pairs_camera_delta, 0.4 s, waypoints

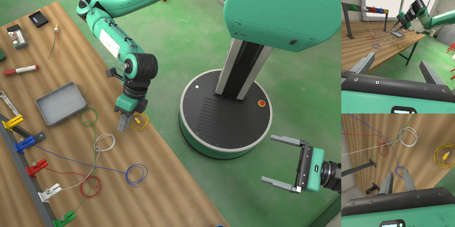R -145 37 774, -32 79 53, 31 -44 84, 25. L 273 123 674, -92 -24 31, 34 -88 33, 110. Camera 871, 1 -41 -91

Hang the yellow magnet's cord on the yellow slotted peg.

R: position x=+8 y=-39 z=+68 rotation rx=+9.1 ry=+33.8 rz=-0.4 | L: position x=+0 y=+0 z=+0 rotation rx=+0.0 ry=-0.1 rz=+0.0
